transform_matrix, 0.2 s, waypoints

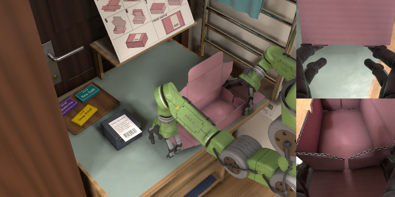R 519 -124 34, 4 87 -50, 100 -5 0, 126, tips 18 -80 139, 18 73 144, -18 74 144, -18 -72 146. L 514 239 41, 0 5 -100, -100 -1 0, 71, tips 18 44 147, 18 -44 147, -18 -43 147, -18 44 147. Base. Camera -138 783 1140, 57 -42 -71, -62 -78 -4
right matrix: 0.029 0.999 0.041 0.519 0.496 -0.050 0.867 -0.124 0.868 -0.004 -0.497 0.034; gripper: 0.126; thumb: 0.018 -0.080 0.139; index: 0.018 0.073 0.144; middle: -0.018 0.074 0.144; ring: -0.018 -0.072 0.146
left matrix: 0.010 -1.000 -0.002 0.514 -0.999 -0.010 0.053 0.239 -0.053 0.001 -0.999 0.041; gripper: 0.071; thumb: 0.018 0.044 0.147; index: 0.018 -0.044 0.147; middle: -0.018 -0.043 0.147; ring: -0.018 0.044 0.147
base: 0.000 0.000 0.000

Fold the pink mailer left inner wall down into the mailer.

right matrix: 0.023 0.999 0.042 0.517 0.498 -0.048 0.866 -0.123 0.867 0.001 -0.499 0.032; gripper: 0.122; thumb: 0.018 -0.081 0.139; index: 0.018 0.062 0.148; middle: -0.018 0.056 0.148; ring: -0.018 -0.044 0.151
left matrix: 0.010 -1.000 -0.001 0.513 -0.999 -0.010 0.047 0.224 -0.047 0.001 -0.999 0.052; gripper: 0.072; thumb: 0.019 0.044 0.147; middle: -0.018 -0.044 0.147; ring: -0.018 0.043 0.147
